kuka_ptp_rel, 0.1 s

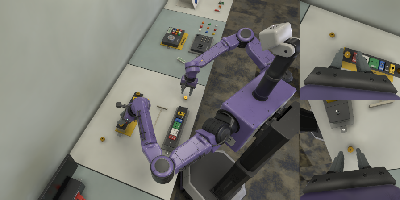R joints 106 14 69 100 81 82 -62, 422 32 79, -2 4 -100, 87 50 0, 40. L joints 150 93 26 120 27 89 45, 495 477 120, 45 35 -82, 61 -79 0, 40. Torso joints 746. Base. Camera -108 768 1178, 46 -38 -80, -63 -78 1

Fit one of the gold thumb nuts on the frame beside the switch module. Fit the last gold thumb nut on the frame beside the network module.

R: PTP_REL {A1 0.01, A2 0.02, A3 0.02, A4 -0.02, A5 0.01, A6 0.05, A7 -0.06}
L: PTP_REL {A1 -2.15, A2 -3.81, A3 0.81, A4 -3.16, A5 3.65, A6 0.59, A7 4.51}
